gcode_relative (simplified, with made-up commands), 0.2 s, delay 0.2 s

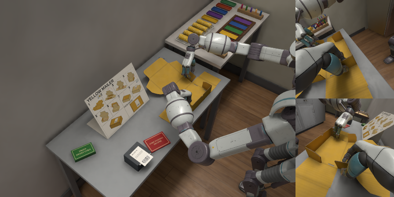R 737 -265 67, -27 4 -96, 17 98 0, 26, tips 21 36 153, 30 81 154, 6 82 154. L 649 -1 34, -14 2 -99, 17 99 0, 0, tips 24 -50 153, 32 -67 154, 7 -67 155. Base. Camera 242 1212 1528, 33 -57 -75, -87 -50 0

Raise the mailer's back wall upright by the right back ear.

T1 G91 G1 X0.0 Y0.7 Z-2.1 A0.0 B0.0 C0.0 S15.4
T1 M100 (thumb) 0.1 3.0 -0.1
T1 M100 (index) 0.0 -2.7 -0.8
T1 M100 (middle) 0.0 -3.5 -0.7
